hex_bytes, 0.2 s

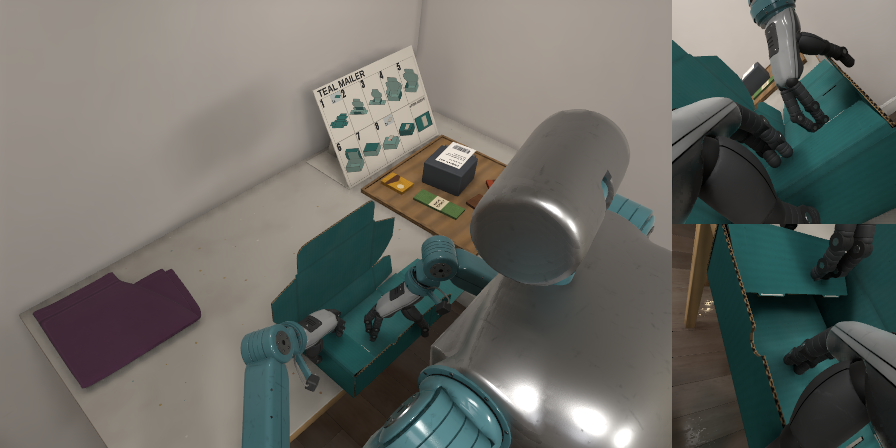R 138 966 707, 21 97 -10, -97 22 10, 96, tips 16 -7 122, 21 106 124, 4 107 125. L -17 926 650, 14 96 23, -55 27 -79, 52, tips 15 -13 124, 21 -81 125, 4 -81 125. Base. Camera 1818, 0 67 74, 100 0 0

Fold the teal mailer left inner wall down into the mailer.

8008008008008008000008008008008008008008008008008037EA8107BC7F78088847FF7C17FF8008408008087F17FB800800800
